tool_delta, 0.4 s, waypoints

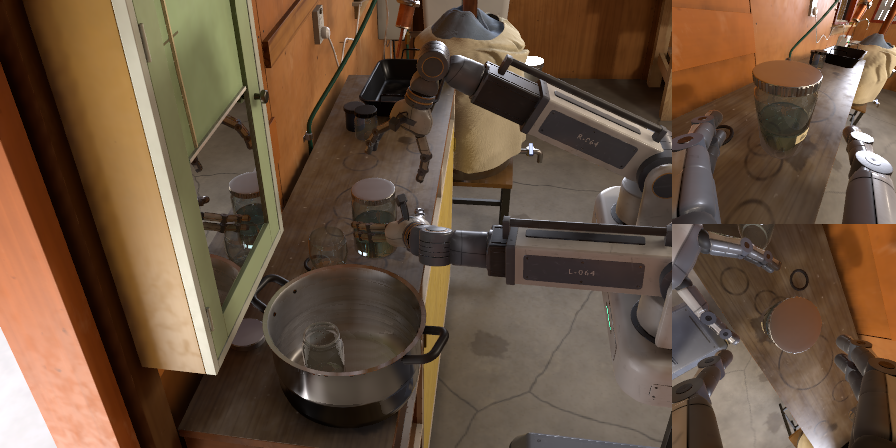R 77 769 1340, -33 94 5, -76 -29 58, 114, tips 0 -67 145, 12 65 147, -12 65 147. L 53 879 1268, -32 35 88, 94 -2 35, 126, tips 0 76 145, 12 -75 146, -12 -74 146. Camera 1013, -4 57 82, 100 7 0

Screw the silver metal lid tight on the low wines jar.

R496489485491506500501t500500500i500500500m500500500 L503500495501498500500t500500500i500500500m500500500
